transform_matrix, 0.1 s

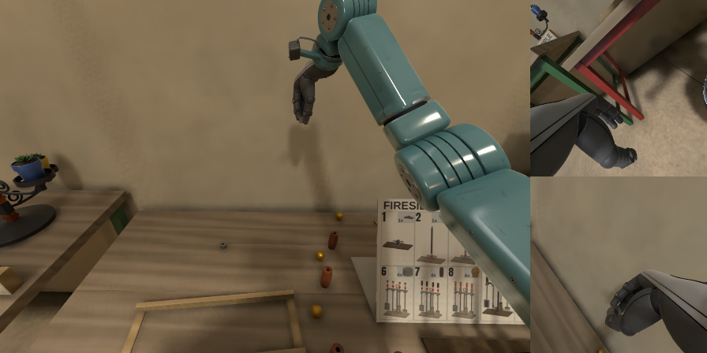R 734 -256 1053, 1 -1 -100, 100 -6 1, 14, tips 16 32 124, 22 61 125, 4 61 125. L 95 419 483, 0 0 -100, -100 0 0, 49, tips 15 -15 124, 21 -79 126, 4 -79 125. Base. Head -15 31. Camera 242 -24 1199, 83 -23 -51, -26 -96 0
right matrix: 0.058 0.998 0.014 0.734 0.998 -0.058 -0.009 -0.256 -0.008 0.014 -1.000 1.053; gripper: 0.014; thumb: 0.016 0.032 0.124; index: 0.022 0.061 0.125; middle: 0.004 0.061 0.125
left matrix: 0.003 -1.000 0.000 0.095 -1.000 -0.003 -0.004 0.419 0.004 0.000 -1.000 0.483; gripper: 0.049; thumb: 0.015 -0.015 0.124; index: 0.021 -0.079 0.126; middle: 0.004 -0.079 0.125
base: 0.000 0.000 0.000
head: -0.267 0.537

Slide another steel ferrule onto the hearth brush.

right matrix: -0.038 0.999 0.023 0.733 0.999 0.038 -0.009 -0.254 -0.010 0.023 -1.000 1.100; gripper: 0.000; thumb: 0.017 0.045 0.120; index: 0.021 0.052 0.122; middle: 0.005 0.056 0.123
left matrix: 0.003 -1.000 0.000 0.095 -1.000 -0.003 -0.004 0.420 0.004 0.000 -1.000 0.483; thumb: 0.015 -0.014 0.124
head: -0.266 0.538
